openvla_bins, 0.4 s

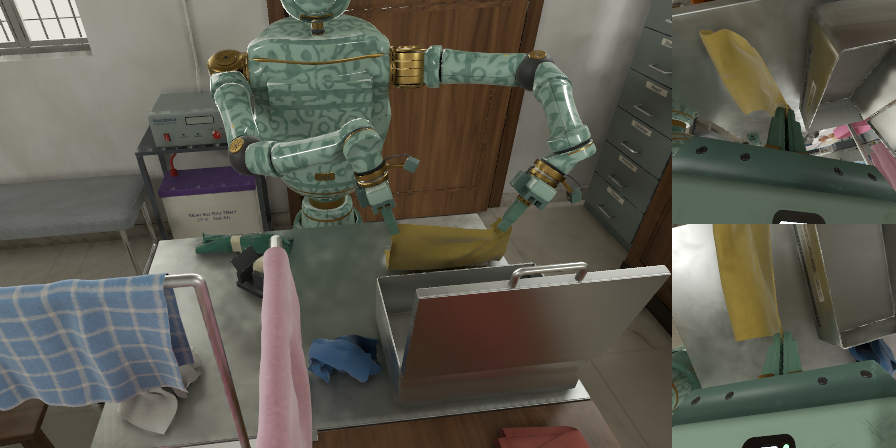R 124 8 1006, 37 82 44, 3 46 -89, 2. L 366 1 1007, -54 77 34, -17 29 -94, 2. Base. Camera 769, -3 -81 -59

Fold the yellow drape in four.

129 158 121 124 129 127 7 130 158 122 124 134 130 7 128 128 128
